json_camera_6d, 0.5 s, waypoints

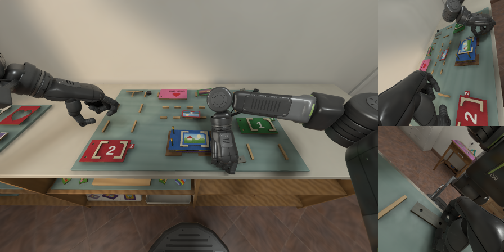R 120 128 441, 0 66 75, 15 74 -65, 10, tips 18 29 106, 18 64 108, 6 43 67, -10 40 59, -21 40 54. L -261 -20 383, 0 66 75, -77 48 -42, 18, tips 17 -24 106, 17 -70 107, 7 -43 74, -9 -40 66, -21 -39 60. Base. Head 0 36. Camera 421, 0 -66 -75
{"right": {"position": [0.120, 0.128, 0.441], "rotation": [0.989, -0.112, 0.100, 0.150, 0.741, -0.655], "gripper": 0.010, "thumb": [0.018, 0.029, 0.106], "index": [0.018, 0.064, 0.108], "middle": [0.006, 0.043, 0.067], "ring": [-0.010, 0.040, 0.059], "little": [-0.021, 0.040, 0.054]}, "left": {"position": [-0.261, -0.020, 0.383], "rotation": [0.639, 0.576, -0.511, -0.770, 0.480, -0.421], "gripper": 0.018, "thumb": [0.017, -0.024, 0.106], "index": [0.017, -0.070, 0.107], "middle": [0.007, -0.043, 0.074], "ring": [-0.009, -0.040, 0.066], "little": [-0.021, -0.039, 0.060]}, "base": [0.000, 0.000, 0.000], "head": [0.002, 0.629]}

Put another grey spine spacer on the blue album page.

{"right": {"position": [0.121, 0.118, 0.430], "rotation": [0.989, -0.112, 0.100, 0.150, 0.741, -0.655], "gripper": 0.000, "thumb": [0.018, 0.033, 0.105], "index": [0.018, 0.058, 0.106], "middle": [0.006, 0.045, 0.063], "ring": [-0.010, 0.041, 0.057], "little": [-0.021, 0.041, 0.051]}, "left": {"position": [-0.261, -0.020, 0.383], "rotation": [0.639, 0.576, -0.510, -0.770, 0.480, -0.422], "gripper": 0.017, "thumb": [0.016, -0.024, 0.106], "index": [0.017, -0.070, 0.107], "middle": [0.007, -0.043, 0.074], "ring": [-0.009, -0.040, 0.066], "little": [-0.021, -0.039, 0.059]}, "base": [0.000, 0.000, 0.000], "head": [0.002, 0.628]}
